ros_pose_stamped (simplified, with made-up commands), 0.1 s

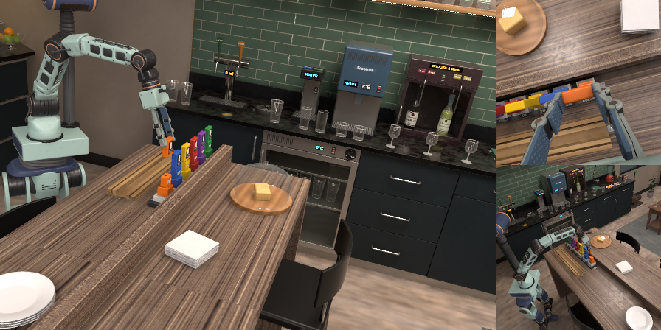R 628 274 258, 27 22 -94, 63 -78 -1, 49. Base. Camera 2030 -442 842, -73 57 -39, 57 81 12
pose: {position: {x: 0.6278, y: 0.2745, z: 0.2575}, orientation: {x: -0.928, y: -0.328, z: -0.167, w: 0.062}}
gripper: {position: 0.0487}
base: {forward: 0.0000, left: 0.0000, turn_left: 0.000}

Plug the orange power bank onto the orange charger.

pose: {position: {x: 0.6377, y: 0.2680, z: 0.2266}, orientation: {x: -0.927, y: -0.328, z: -0.170, w: 0.061}}
gripper: {position: 0.0395}
base: {forward: 0.0000, left: 0.0001, turn_left: 0.000}
